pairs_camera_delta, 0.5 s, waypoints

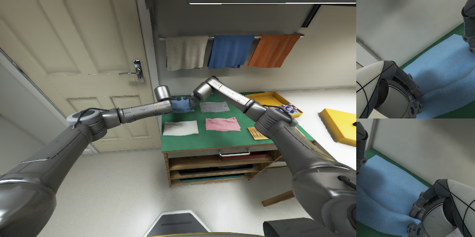R 94 -79 843, -6 68 74, -2 -74 68, 14, tips 17 39 132, 24 67 134, 6 71 134, -11 68 131. L -67 -71 838, 3 67 74, 9 74 -67, 0, tips 19 -48 129, 24 -62 133, 6 -67 133, -11 -67 132. Base. Head -4 45. Camera 563, 0 -70 -72

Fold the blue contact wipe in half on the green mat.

R: position x=+0 y=+1 z=+1 rotation rx=-0.1 ry=+0.0 rz=+0.0 grip=-14 thumb thumb_x=+2 thumb_y=+23 thumb_z=-9 index index_x=-1 index_y=-14 index_z=-5 middle middle_x=+0 middle_y=-9 middle_z=-3 ring ring_x=+0 ring_y=-4 ring_z=+0 | L: position x=+0 y=+0 z=+0 rotation rx=+0.1 ry=+0.1 rz=-0.1 grip=+14 thumb thumb_x=-2 thumb_y=+11 thumb_z=+4 index index_x=+0 index_y=-4 index_z=+1 middle middle_x=+0 middle_y=-2 middle_z=+2 ring ring_x=+0 ring_y=+2 ring_z=-1 | base forward=+0 left=+1 turn_left=+0.0 | head pan=+0.4 tilt=+0.0
